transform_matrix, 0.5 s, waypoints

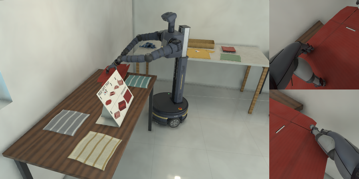R 647 -225 753, 10 32 -94, 95 -31 0, 0, tips 64 96 80, 23 81 105, 5 84 111, -13 78 106, -31 69 91. L 739 35 797, 5 -4 -100, -85 53 -6, 96, tips 16 11 123, 21 -106 124, 4 -106 125, -13 -107 121, -28 -104 102. Base. Camera 920 1997 1703, -19 -85 -50, -97 22 -1
right matrix: 0.297 0.949 0.105 0.647 0.893 -0.315 0.321 -0.225 0.338 -0.002 -0.941 0.753; gripper: 0.000; thumb: 0.064 0.096 0.080; index: 0.023 0.081 0.105; middle: 0.005 0.084 0.111; ring: -0.013 0.078 0.106; little: -0.031 0.069 0.091
left matrix: -0.526 -0.849 0.051 0.739 -0.850 0.525 -0.035 0.035 0.003 -0.062 -0.998 0.797; gripper: 0.096; thumb: 0.016 0.011 0.123; index: 0.021 -0.106 0.124; middle: 0.004 -0.106 0.125; ring: -0.013 -0.107 0.121; little: -0.028 -0.104 0.102
base: 0.000 0.000 0.000

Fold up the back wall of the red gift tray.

right matrix: 0.295 0.950 0.102 0.614 0.894 -0.313 0.321 -0.222 0.337 -0.004 -0.941 0.753; index: 0.024 0.079 0.105; middle: 0.005 0.084 0.112; ring: -0.013 0.079 0.106
left matrix: -0.526 -0.849 0.056 0.738 -0.851 0.524 -0.038 0.035 0.003 -0.067 -0.998 0.794; thumb: 0.016 0.008 0.123; index: 0.021 -0.107 0.124; middle: 0.004 -0.105 0.125; ring: -0.012 -0.106 0.122; little: -0.029 -0.104 0.102
